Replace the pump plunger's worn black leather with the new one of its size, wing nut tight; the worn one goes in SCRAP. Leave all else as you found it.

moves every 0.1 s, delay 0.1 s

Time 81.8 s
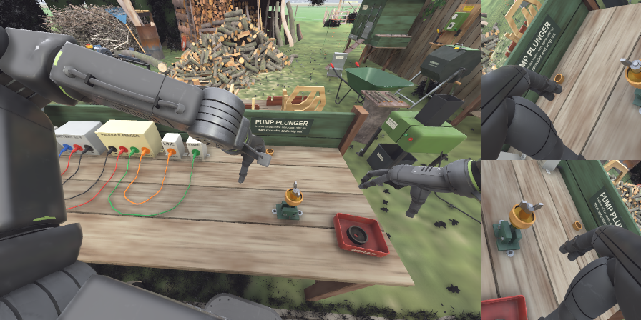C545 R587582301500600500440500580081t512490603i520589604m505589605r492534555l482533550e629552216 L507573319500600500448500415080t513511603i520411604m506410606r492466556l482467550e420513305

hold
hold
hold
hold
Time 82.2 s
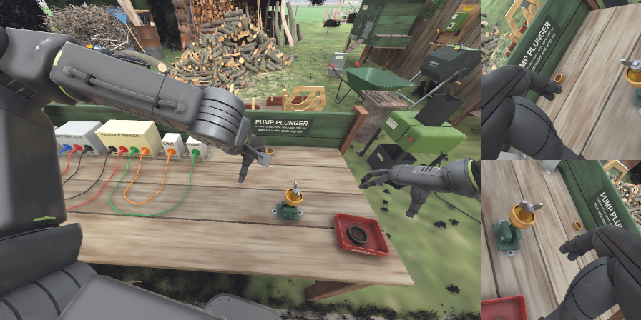C545 R587582301500600500440500580081t512490603i520589604m505589605r492534555l482533550e629552216 L507573319500600500448500415080t513511603i520411604m506410606r492466556l482467550e420513305

done
